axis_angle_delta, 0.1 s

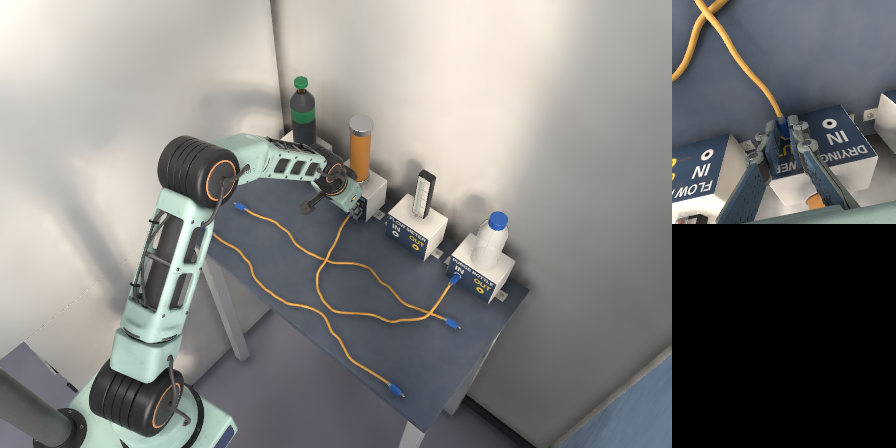R 673 -22 51, 37 -6 -93, 17 99 0, 14. Base. Camera -62 -420 1167, 49 30 -82, 51 -86 0

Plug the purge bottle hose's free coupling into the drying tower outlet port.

position: -0.3 0.1 0.1; rotation: -0.81 0.54 0.23 0.1; gripper: 0.0
base: 0.0 0.0 0.0
